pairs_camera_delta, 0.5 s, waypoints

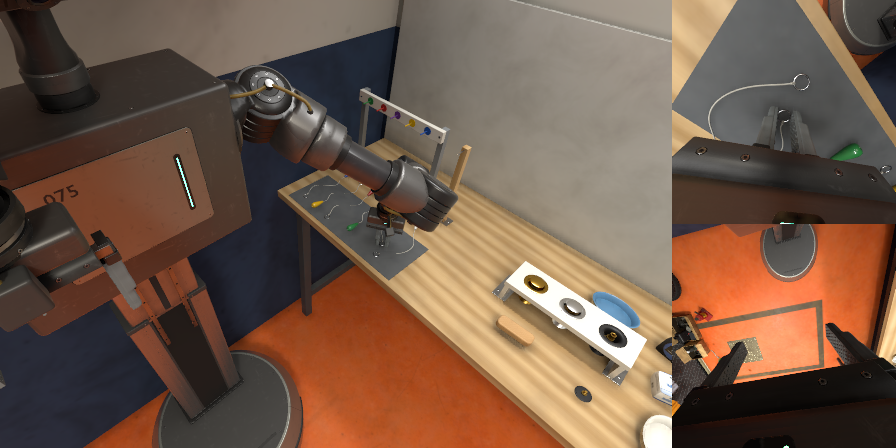R -255 102 346, -3 70 71, 72 -47 50, 110. L 149 57 1180, -4 71 71, -96 -21 17, 19. Base. Camera 883, 3 -70 -71

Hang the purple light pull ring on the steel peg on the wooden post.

R: position x=+0 y=+0 z=+0 | L: position x=+1 y=-4 z=-4 rotation rx=+0.6 ry=-0.2 rz=-0.4 grip=-3 | base forward=+0 left=+0 turn_left=+0.0
